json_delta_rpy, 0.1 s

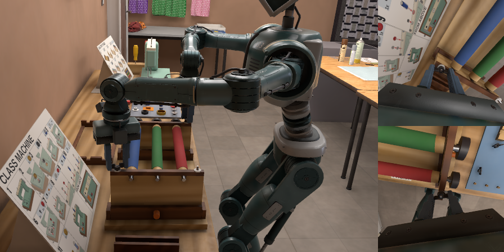R 348 94 182, 1 1 -100, 55 -84 0, 33. L 491 489 181, 0 -1 -100, -87 -49 0, 33. Base. Camera 240 1362 651, 7 -93 -37, -99 -10 5

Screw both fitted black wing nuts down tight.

{"right": {"rotation": {"roll": 0.0, "pitch": 0.0, "yaw": -11.7}, "grip": 0.25}, "left": {"position": {"x": 0.5, "y": 0.2, "z": -0.1}, "rotation": {"roll": 0.1, "pitch": -0.1, "yaw": -12.0}, "grip": 0.25}}
